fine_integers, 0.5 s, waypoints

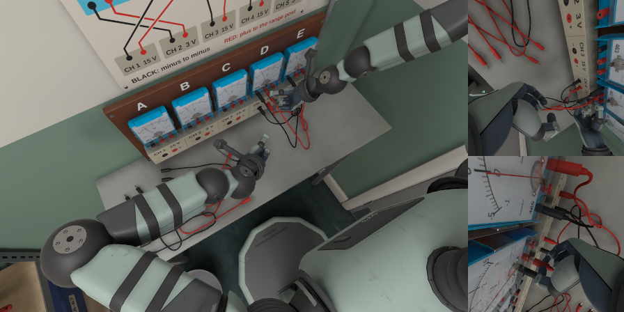R 532 -104 137, 56 78 -28, -4 -32 -95, 1, tips 14 28 90, 16 47 92, 5 38 52, -9 36 47. L 409 -13 166, 48 -88 -6, -2 -8 100, 11, tips 14 -23 90, 15 -56 91, 5 -36 63, -9 -34 55. Base. Camera 195 201 762, 33 -18 -93, -49 -87 -1
53162,-10387,13748,-18379,4401,-5409,123,1405,2840,8998,1568,4677,9177,531,3771,5218,-852,3587,4683,40942,-1310,16640,16046,3654,4199,1080,1430,-2275,9033,1454,-5617,9128,518,-3614,6269,-873,-3397,5537,0,0,0

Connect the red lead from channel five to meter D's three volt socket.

54851,-10644,14148,-19711,4102,-6059,0,1683,4598,8003,1900,2966,7969,528,3774,5210,-850,3568,4698,40990,-1391,16613,16085,3606,4210,1132,1434,-2200,9084,1450,-5628,9133,481,-3632,6267,-862,-3398,5566,32,0,6
